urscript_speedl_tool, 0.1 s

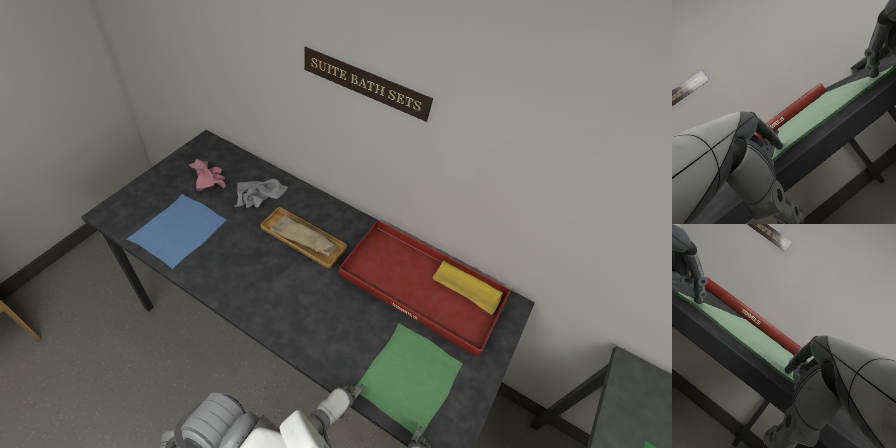R 320 1445 336, 25 83 50, 36 -56 74, 56, tips 11 2 134, 17 101 135, 7 47 80, -11 43 71. L 133 1445 469, 37 83 42, -55 56 -62, 56, tips 11 -2 134, 16 -102 135, 7 -47 80, -11 -43 71. Base. Camera 1433, 4 77 64, 100 -6 0

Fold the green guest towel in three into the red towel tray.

speedl(in_tool([0.010, -0.019, -0.014, -0.27, 0.06, -0.01]), a=5) # right
rq_move(121) # right
set_thumb([0.000, 0.000, 0.000]) # right
set_index([-0.006, -0.018, 0.013]) # right
set_middle([0.000, 0.000, 0.000]) # right
set_ring([0.000, 0.000, 0.000]) # right
speedl(in_tool([-0.002, 0.034, -0.010, 0.22, 0.01, -0.02]), a=5) # left
rq_move(122) # left
set_thumb([0.000, 0.000, 0.000]) # left
set_index([0.000, 0.000, 0.000]) # left
set_middle([0.000, 0.000, 0.000]) # left
set_ring([0.000, 0.000, 0.000]) # left
set_base([0.000, 0.000, 0.00])
